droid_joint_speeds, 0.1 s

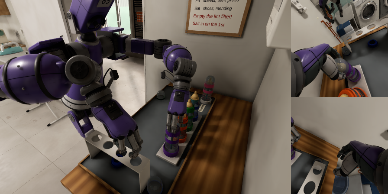R joints 127 68 -98 107 71 -72 52, 526 -316 1141, 1 0 -100, 99 -17 1, 42, tips 15 18 124, 24 75 125, 7 75 125, -10 40 66. L joints 107 12 -88 64 104 -56 -28, 568 -87 1062, 2 0 -100, -26 97 -1, 49, tips 14 -15 124, 24 -78 125, 6 -79 125, -10 -43 56. Torso joints 488. Base. Camera 733 -527 1477, -47 71 -53, 84 54 -2

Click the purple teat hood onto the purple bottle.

[0.00, 0.00, 0.00, 0.00, 0.00, 0.00, 0.00, 0.56, 0.000, 0.000, 0.000, 0.000, 0.000, 0.000, 0.000, 0.000, 0.000, 0.000, 0.000, 0.000, 0.00, 0.00, 0.00, 0.00, 0.00, 0.00, 0.00, 0.64, 0.000, 0.000, 0.000, 0.000, 0.000, 0.000, 0.000, 0.000, 0.000, 0.000, 0.000, 0.000, 0.000, 0.000, 0.000, 0.00]
